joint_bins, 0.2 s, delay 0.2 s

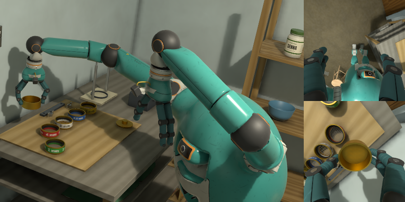R joints 78 99 -57 60 100 -92 -5, 454 -657 945, 0 -2 -100, 98 -21 0, 69, tips 0 -43 146, 12 43 147, -12 43 147. L joints 140 60 -67 90 -57 115 -18, 423 120 1206, 0 0 -100, 0 -100 0, 126, tips 0 75 145, 12 -74 147, -12 -74 147. Torso joints 412. Base. Camera 1132 1057 1774, -55 -74 -39, -83 54 15

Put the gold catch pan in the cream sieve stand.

119 151 124 136 145 130 115 110 128 128 128 128 128 128 128 128 128 128 128 128 128 128 128 128 255 128 128 128 128 128 128 128 128 128 128 128 128 128
